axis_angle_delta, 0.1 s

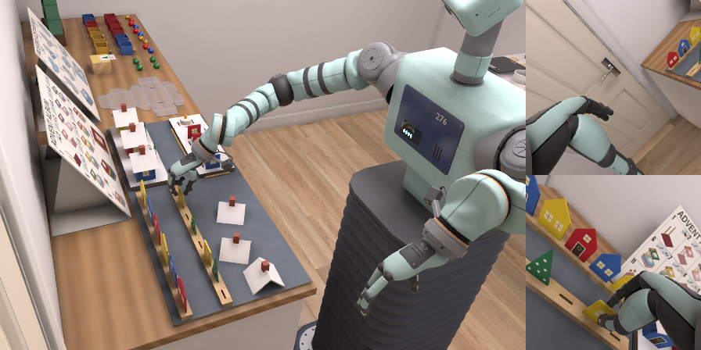R 560 -288 64, 7 0 -100, 99 -12 7, 5, tips 13 27 105, 13 53 105, 5 37 62. L 405 316 285, 0 0 -100, -100 0 0, 81, tips 13 10 103, 18 -89 104, 3 -90 105. Base. Camera 813 634 849, -37 -70 -60, -91 41 8

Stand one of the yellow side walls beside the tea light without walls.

right position: 0.0 0.0 0.0; gripper: 0.0; thumb: -0.1 0.6 0.0; index: 0.0 -0.5 0.0; middle: 0.0 0.0 0.0
left position: 0.0 0.0 0.0
base: 0.0 0.0 0.0
